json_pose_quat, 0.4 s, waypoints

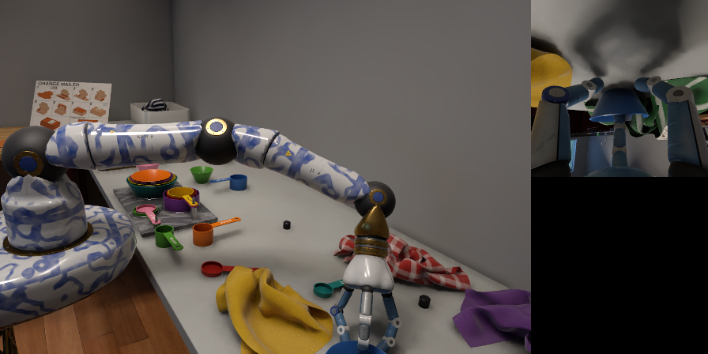R 490 -464 31, -38 -41 -83, 25 -91 33, 49, tips 0 -33 146, 28 16 146, -28 16 146. Base. Camera 61 -806 503, 50 80 -33, 85 -52 4
{"arm": {"position": [0.490, -0.464, 0.031], "rotation": [0.195, 0.953, 0.086, -0.216], "gripper": 0.049, "thumb": [0.000, -0.033, 0.146], "index": [0.028, 0.016, 0.146], "middle": [-0.028, 0.016, 0.146]}, "base": [0.000, 0.000, 0.000]}

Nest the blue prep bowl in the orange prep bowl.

{"arm": {"position": [0.532, -0.425, 0.030], "rotation": [0.155, 0.970, 0.102, -0.157], "thumb": [0.000, -0.032, 0.146]}}
